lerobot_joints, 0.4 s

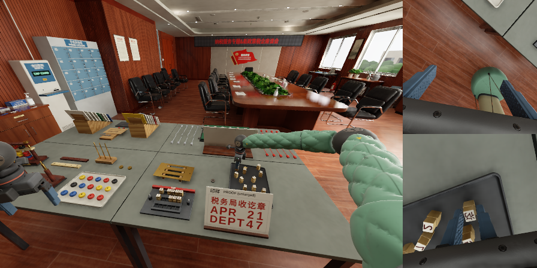R joints 86 57 -111 85 -90 65 -24, 820 -496 45, 0 0 -100, 79 -61 0, 24. L joints 104 79 -104 125 -88 87 -134, 594 431 293, 0 0 -100, 0 -100 0, 110. Torso joints 749. Camera 150 -26 735, 84 -25 -48, -28 -96 0
{"right_j1.pos": 86.3, "right_j2.pos": 57.0, "right_j3.pos": -111.1, "right_j4.pos": 84.8, "right_j5.pos": -90.1, "right_j6.pos": 65.3, "right_j7.pos": -24.0, "right_grip.pos": 22, "left_j1.pos": 104.0, "left_j2.pos": 78.6, "left_j3.pos": -104.5, "left_j4.pos": 125.1, "left_j5.pos": -88.4, "left_j6.pos": 87.3, "left_j7.pos": -133.8, "left_grip.pos": 100, "t1.pos": 749.2}

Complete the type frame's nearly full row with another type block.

{"right_j1.pos": 86.2, "right_j2.pos": 57.0, "right_j3.pos": -111.1, "right_j4.pos": 84.7, "right_j5.pos": -90.1, "right_j6.pos": 65.2, "right_j7.pos": -24.1, "right_grip.pos": 0, "left_j1.pos": 104.0, "left_j2.pos": 78.6, "left_j3.pos": -104.5, "left_j4.pos": 125.1, "left_j5.pos": -88.4, "left_j6.pos": 87.3, "left_j7.pos": -133.8, "left_grip.pos": 100, "t1.pos": 749.2}
